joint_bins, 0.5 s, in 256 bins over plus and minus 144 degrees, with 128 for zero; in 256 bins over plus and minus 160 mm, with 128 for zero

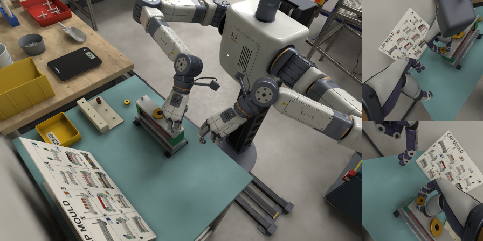R joints 104 11 -97 103 70 -65 67, 494 116 1010, -2 0 -100, 85 53 -2, 20, tips 14 27 124, 24 62 126, 6 62 125, -10 43 56, -22 42 51. L joints 123 76 -105 136 81 -70 49, 430 241 1061, 0 0 -100, -97 26 0, 68, tips 15 -5 125, 24 -88 125, 7 -88 125, -10 -40 66, -21 -39 60. Torso joints 662. Base. Camera 784 535 1709, -36 -49 -79, -84 54 5

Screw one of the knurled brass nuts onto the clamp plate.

128 128 128 128 128 128 128 14 128 128 128 128 128 128 128 128 128 128 128 128 128 128 128 128 128 128 128 128 128 128 182 128 128 128 128 128 128 128 128 128 128 128 128 128 128 128 128 128 128 128
